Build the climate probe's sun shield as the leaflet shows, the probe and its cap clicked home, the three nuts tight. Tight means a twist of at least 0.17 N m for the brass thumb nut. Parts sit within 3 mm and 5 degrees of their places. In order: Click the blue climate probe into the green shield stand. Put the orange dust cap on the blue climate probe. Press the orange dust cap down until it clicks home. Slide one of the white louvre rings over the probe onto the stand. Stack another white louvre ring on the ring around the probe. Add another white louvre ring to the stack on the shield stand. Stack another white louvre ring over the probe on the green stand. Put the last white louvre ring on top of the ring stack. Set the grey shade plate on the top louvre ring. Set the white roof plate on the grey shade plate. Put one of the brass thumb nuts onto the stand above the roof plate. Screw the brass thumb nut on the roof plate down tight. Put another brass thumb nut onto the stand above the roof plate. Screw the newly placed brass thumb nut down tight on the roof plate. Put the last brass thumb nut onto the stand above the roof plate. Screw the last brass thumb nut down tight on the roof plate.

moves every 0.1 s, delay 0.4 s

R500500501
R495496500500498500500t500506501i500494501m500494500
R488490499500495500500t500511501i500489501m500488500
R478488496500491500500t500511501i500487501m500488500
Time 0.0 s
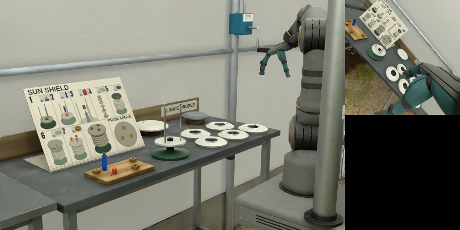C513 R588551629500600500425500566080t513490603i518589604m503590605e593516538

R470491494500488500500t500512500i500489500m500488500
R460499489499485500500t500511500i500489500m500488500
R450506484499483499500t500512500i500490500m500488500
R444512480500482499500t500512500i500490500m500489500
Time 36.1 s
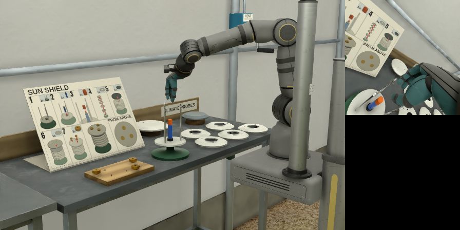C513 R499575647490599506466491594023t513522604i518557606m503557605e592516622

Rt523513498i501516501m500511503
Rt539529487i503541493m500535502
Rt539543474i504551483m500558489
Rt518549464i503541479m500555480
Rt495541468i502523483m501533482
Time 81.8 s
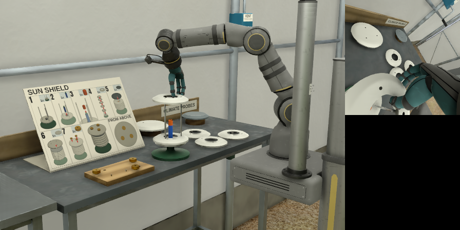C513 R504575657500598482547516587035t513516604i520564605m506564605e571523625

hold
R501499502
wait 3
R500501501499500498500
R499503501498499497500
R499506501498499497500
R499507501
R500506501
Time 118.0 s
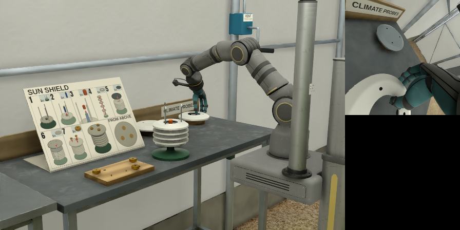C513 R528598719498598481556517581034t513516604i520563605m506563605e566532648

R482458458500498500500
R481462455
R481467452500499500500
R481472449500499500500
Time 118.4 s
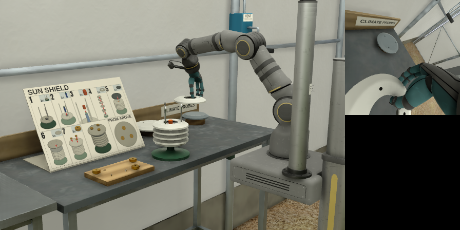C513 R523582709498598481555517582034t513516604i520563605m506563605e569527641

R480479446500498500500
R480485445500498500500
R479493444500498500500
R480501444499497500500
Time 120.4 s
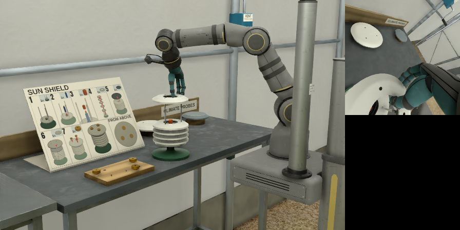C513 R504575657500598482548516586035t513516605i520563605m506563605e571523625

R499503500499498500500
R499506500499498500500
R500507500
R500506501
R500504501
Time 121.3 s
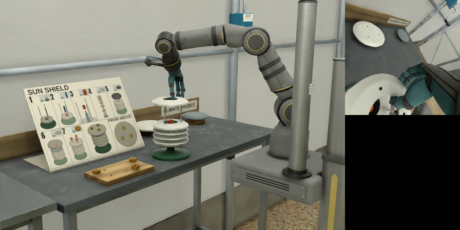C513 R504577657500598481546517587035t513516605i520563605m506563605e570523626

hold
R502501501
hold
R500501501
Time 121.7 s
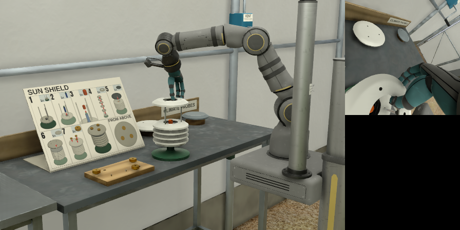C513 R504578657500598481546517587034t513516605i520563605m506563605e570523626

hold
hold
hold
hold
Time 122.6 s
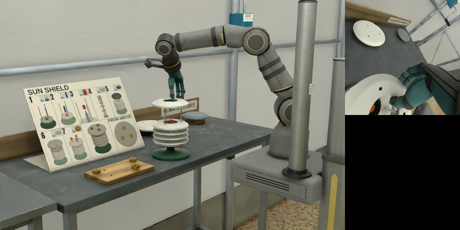C513 R504579657500598481546517587034t513516605i520563605m506563605e570523625

R501519501
R501514501
R500511501t500507499i500497500m500498500
Rt500502500i500499500m500499500
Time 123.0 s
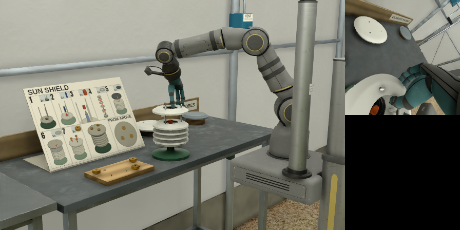C513 R504589657500598481546517587034t513516605i520563605m506563605e569524626

R501502502t500499500i500501500m500501500
R501500502t500499500i500501500m500501500
Rt500498500i500502500m500502500
Rt500498500i500502500m500502500
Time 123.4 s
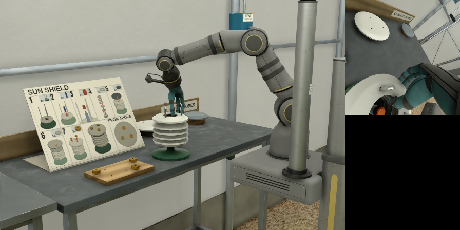C513 R504593657499598481547517587035t513516605i520564605m506564605e569524626

Ri500501500m500501500
hold
Rt500499500
Rm500501500
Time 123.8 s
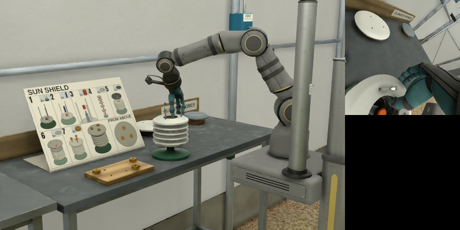C513 R504594657499598481547517587039t512514605i520565605m506565605e569524626

R501498500i500501500
R501490500
R501480500500499500500
R500468501
R501460501500500500500t500503500i500497500m500497500
R502453504498503501500t500505500i500495500m500495500
R504452508495506502500t500505500
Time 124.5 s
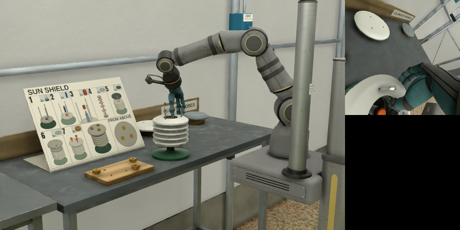C513 R504590657499598481547517587042t512512605i520567605m506567605e570524626

R507459514493509504500t500505500i500495500m500495500
R510471520492511506500t500501500i501500500m499500500
R515481528491513507500t500505499i500498500m500498500
R518486534489515508500t500502500i500498500m500498500
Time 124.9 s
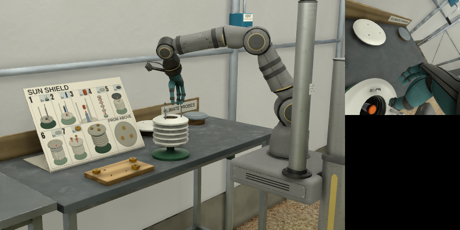C513 R504577658498598480548519586036t513515605i520563605m506563605e571523626

R520490540489516510500t500503500i500499500m500498500
R521494542489517511500t501507498i500497499m500497499
R522498544490517511500t500501500i500499500m500499500
R523500544491517511500t500498500
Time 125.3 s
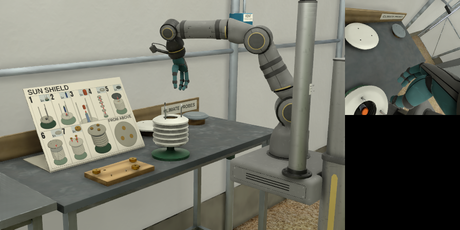C513 R508566667485594469559533573028t513520604i520560605m505560605e574522630

R523503545492518511500
R523506545492518512500
R523508546493518512500
R523510546494518512500
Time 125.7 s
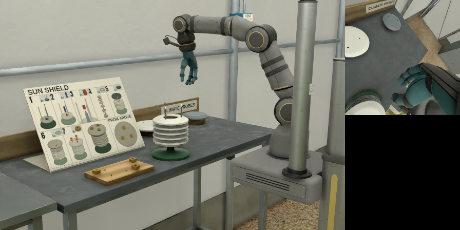C513 R515564682465586462567551554024t513522604i520559605m505558605e577522635

R523512546495519512500
R524515546496519512500
R524517547497519512500
R523519548498520511500
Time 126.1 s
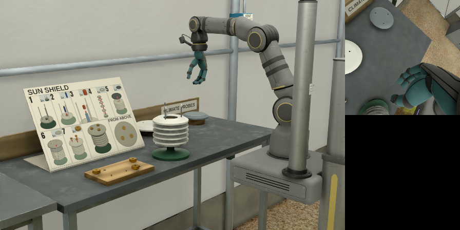C513 R522566696447577464569564535026t513520604i520559605m505559605e579523642

R523522549499520511500
R522524548500521510500
R522527548501521509500
R521530548501521508500
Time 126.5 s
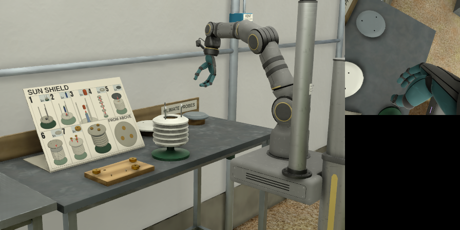C513 R530571714429566475564575516026t513520604i520559605m505559605e580525649

R521534548502522508500
R519537547502522507500
R518541545503522506500
R516544542503522505500
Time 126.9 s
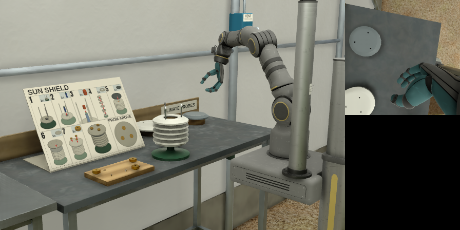C513 R537580732417556495556583499026t513520604i520559605m505559605e581529657

R513548537503522504500
R510548531503521503500
R506542521502517502500
R503531511502512501500
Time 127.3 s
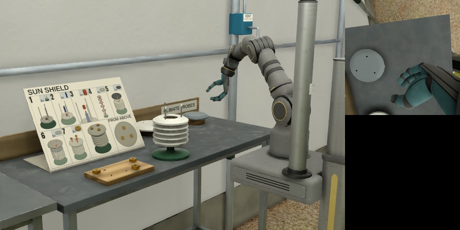C513 R545596752415548523546588486026t513520604i520559605m505559605e581536666

R501517504
hold
R500501500500501500500
hold
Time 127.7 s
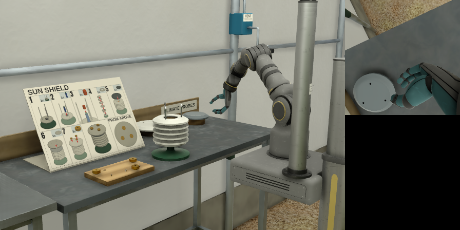C513 R548611762421544542539590479026t513520604i520559605m505559605e580543671

hold
hold
hold
R499500499
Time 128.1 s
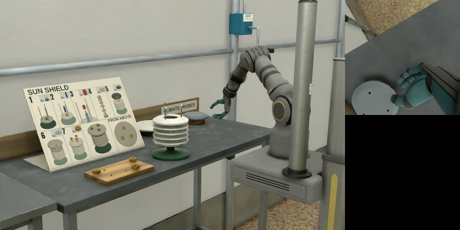C513 R548613762422544545538590478026t513520604i520559605m505559605e580543671

hold
R499500499
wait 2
R498507501
R497513501
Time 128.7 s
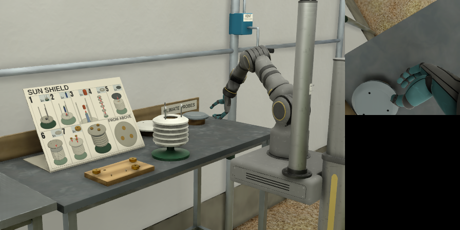C513 R548613762422544545538590478026t513520604i520559605m505559605e580543671

R494518503500499500500
R492516504
R490511505
R490505505
R493501504
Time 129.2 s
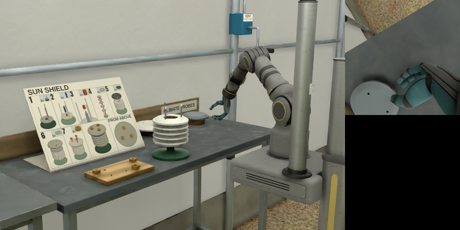C513 R547616762422544545538590478026t513520604i520559605m505559605e579545672

hold
hold
hold
hold
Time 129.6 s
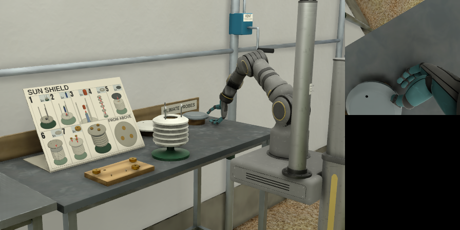C513 R544620764422544544538590479026t513520604i520559605m505559605e578548674

R495499503
R491499506
R487499508
R488500507
R492500505
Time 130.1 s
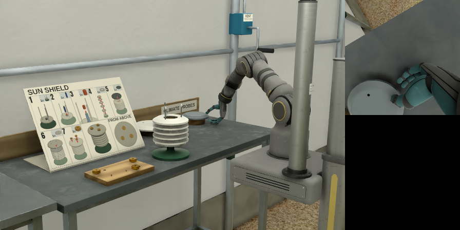C513 R543620764422544544538590479026t513520604i520559605m505559605e578549674

R496500502
hold
Rt500502500i500498500m500498500
Rt500504500i500496500m500495500
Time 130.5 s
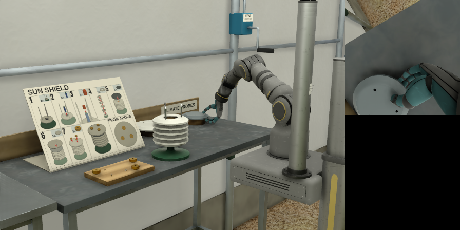C513 R539620767422544544538590479026t513520604i520559605m505559605e576553675

Rt500504500i500496500
Rt500504500i500495500m500495500
Rt500504500i500495500m500495500
Ri500495500m500495500
Rt500504500i500497500m500495500
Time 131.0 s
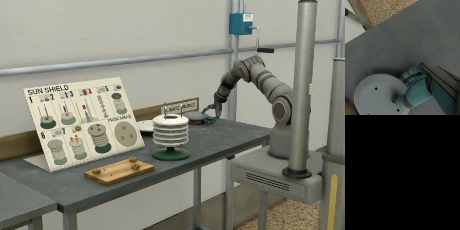C513 R538620767422544544538590479019t513523604i520555605m505555605e576553675

Rt500499500i500501500m500495500
Rm500495500
Rt500505499i499496499m500499499
Rt501513496i499493498m500498497
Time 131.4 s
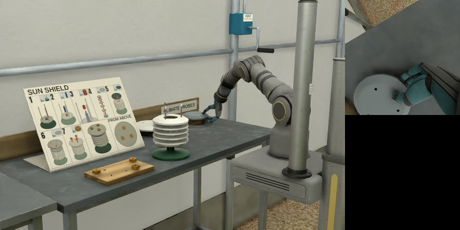C513 R538620767422544544538590479013t513525605i520552606m505550605e576553675

Rt501518494i499491497m499496496
Rm499494497
R501500500501500503500t502515495
R502500499503500507500i498492498
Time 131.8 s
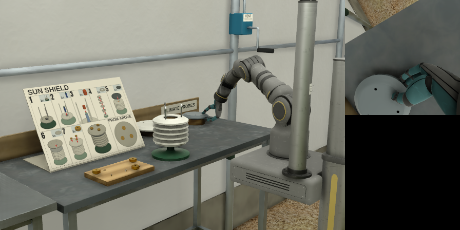C513 R538620767422544544538590479010t513526604i520551605m505547605e576553675

R503501499506500512500
R503501498509500515500
R504501498511500517500
R504500497511500519500
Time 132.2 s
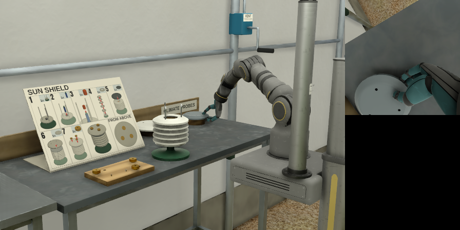C513 R539620767421541544536591479007t512528604i521550605m505546604e578551675

R503500498511500519500
R502498499511500520500t502512496i499493498
R502496499511500519500
R503491499511500519500e522506507
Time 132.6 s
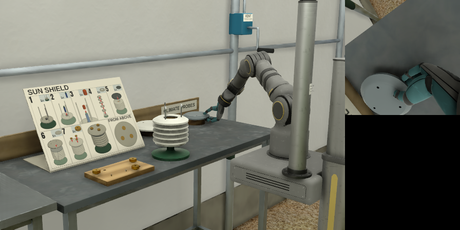C513 R539619766414516548514599492002t513531603i519548605m505544603e586547676

R503484498510499518500t501511496m500496499
R502476495509497516500
R501466488506492511500
R498459479503486505500
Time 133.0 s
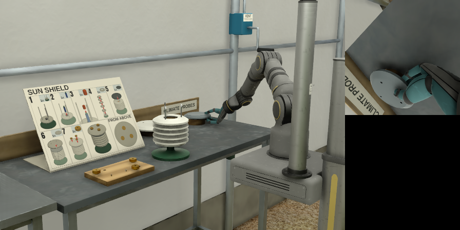C513 R540618766413492549493600504000t513533603i519545604m505544603e595548678

R493456468501481501500
R489457459500478499500t500512496
R486460453500477499500
R485462450500477499500
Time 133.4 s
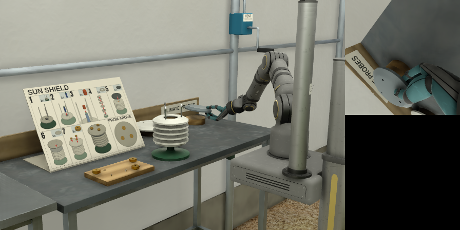C513 R541605762413471540474596512000t513533603i519545604m505543604e600545677

R484465449500476499500
R483467448499476499500t500512495i499494498m500495498
R482469447499476499500
R482470446500476499500
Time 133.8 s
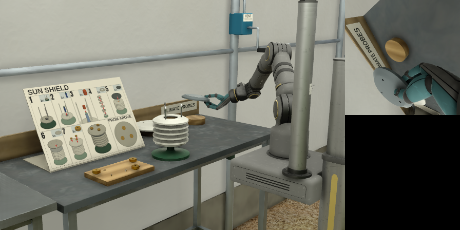C513 R536590745405472515472596505000t513533603i519545604m505544604e600535669

R482471445500476498500
R481472445500476498500
R481474444500476498500
R481475444501476499500
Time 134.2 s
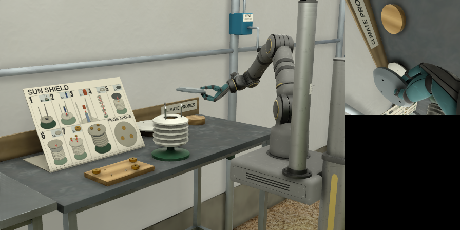C513 R530579725404473488473596496000t513533604i519544604m505543604e598529662

R481477443501476499500
R481478443501477499500
R481481442500477499500
R481482441500477499500
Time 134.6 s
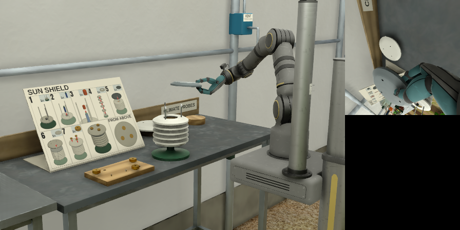C513 R524569703412475460478597490000t513533604i519544604m505543604e596524654

R481486441501476499500
R482489442501477499500t499513495i499495498
R484496446501479499500
R486502453501482499500
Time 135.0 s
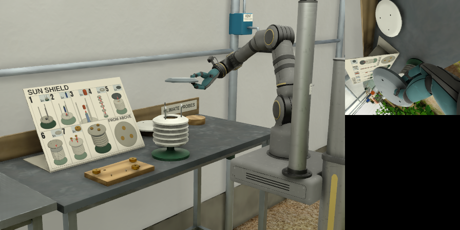C513 R518563684424477439482597485000t513533604i519544604m505543604e594521648

R490509466501485500500
R494512478500489500500
R497510490500494500500
hold
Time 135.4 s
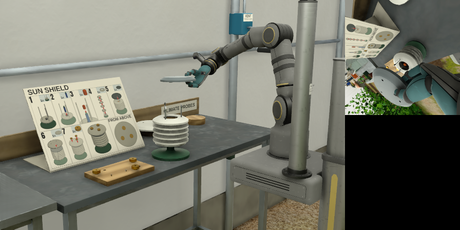C513 R512560660446479419488598482000t513533604i519544604m505543604e591520645

hold
hold
hold
hold
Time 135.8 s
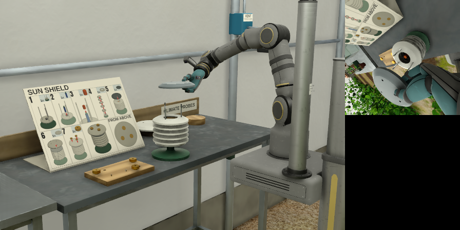C513 R511563654454479414490598481000t513533604i519544604m505543604e589521646

hold
R501500501
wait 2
R494509504501498501500
R487518508503496502500
R483525510504495503500
R484525509504496503500
R490522505503497502500
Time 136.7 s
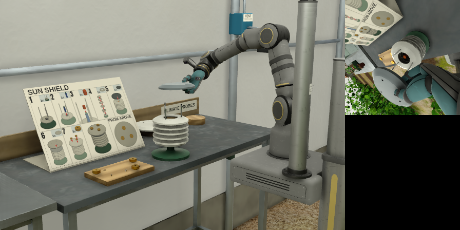C513 R510564655455480413490598482000t513533604i519544604m505543604e589522647

R495518502
R499513501
R500509501
R500506501
